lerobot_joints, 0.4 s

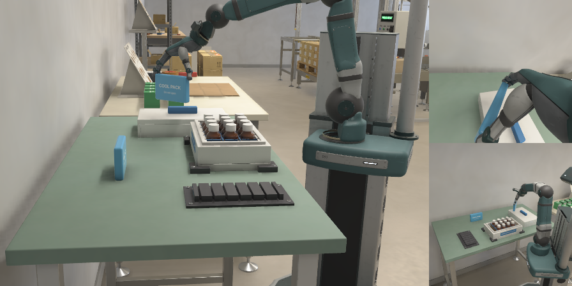R joints 74 2 106 29 33, 239 -511 195, 36 -6 -93, -17 -99 0, 96, tips 16 -25 117, 22 113 120, 4 113 123. Torso joints 492. Base. Camera 1584 279 393, -87 -41 -26, -43 90 2
{"j1.pos": 74.0, "j2.pos": 2.5, "j3.pos": 106.3, "j4.pos": 29.5, "j5.pos": 32.8, "grip.pos": 100, "thumb_x.pos": 15.9, "thumb_y.pos": -25.1, "thumb_z.pos": 116.6, "index_x.pos": 21.5, "index_y.pos": 113.1, "index_z.pos": 120.0, "middle_x.pos": 4.1, "middle_y.pos": 112.6, "middle_z.pos": 123.3, "t1.pos": 491.9, "forward.pos": 0.0, "left.pos": 0.0, "turn_left.pos": 0.0}

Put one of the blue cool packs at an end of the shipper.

{"j1.pos": 74.0, "j2.pos": 2.5, "j3.pos": 106.2, "j4.pos": 29.6, "j5.pos": 32.8, "grip.pos": 100, "thumb_x.pos": 12.4, "thumb_y.pos": -9.4, "thumb_z.pos": 121.8, "index_x.pos": 20.6, "index_y.pos": 86.2, "index_z.pos": 126.0, "middle_x.pos": 4.2, "middle_y.pos": 90.6, "middle_z.pos": 126.2, "t1.pos": 492.0, "forward.pos": -91.7, "left.pos": -10.6, "turn_left.pos": 13.6}
